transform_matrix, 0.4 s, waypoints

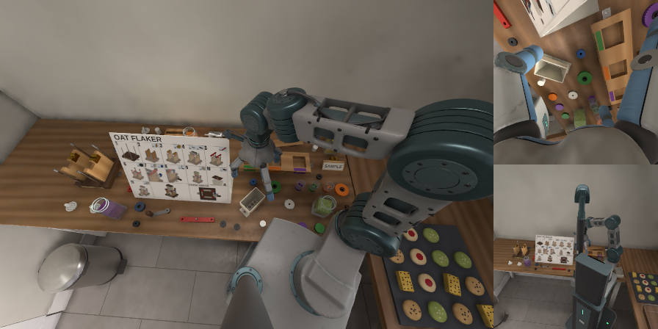R 248 333 205, 1 0 -100, 81 -58 1, 139, tips 0 -79 158, 124 0 138, 0 80 158, -124 0 138. Base. Head 34 62. Camera -7 200 757, 39 26 -88, 56 -83 0
matrix: 0.581 0.814 0.012 0.248 0.814 -0.581 0.004 0.333 0.010 0.007 -1.000 0.205; gripper: 0.139; thumb: 0.000 -0.079 0.158; index: 0.124 0.000 0.138; middle: 0.000 0.080 0.158; ring: -0.124 0.000 0.138
base: 0.000 0.000 0.000
head: 0.593 1.081

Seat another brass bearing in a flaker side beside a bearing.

matrix: 0.771 0.634 0.056 0.314 0.636 -0.771 -0.027 0.278 0.026 0.056 -0.998 0.216; gripper: 0.103; thumb: 0.000 -0.060 0.157; middle: 0.000 0.060 0.157
